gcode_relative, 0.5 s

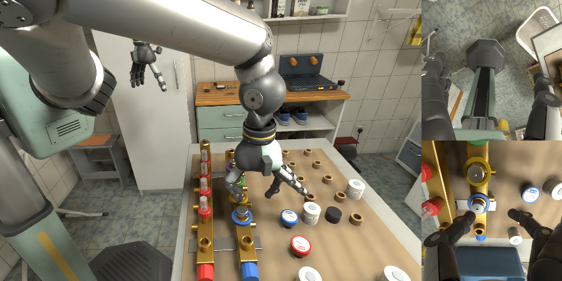R 181 -601 128, 0 -1 -100, 66 -75 1, 49, tips 0 -34 145, 23 102 129, 0 33 146, -23 103 129. L 408 -46 239, 0 0 -100, 0 -100 0, 126, tips 0 76 145, 23 -74 147, 0 -74 147, -23 -74 147. Base. Camera -152 -726 482, 70 49 -52, 56 -83 -4

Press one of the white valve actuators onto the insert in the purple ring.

T1 G91 G1 X89.1 Y-69.3 Z3.0 A0.2 B0.1 C18.3 S49.2
T2 G91 G1 X0.4 Y-0.2 Z-0.2
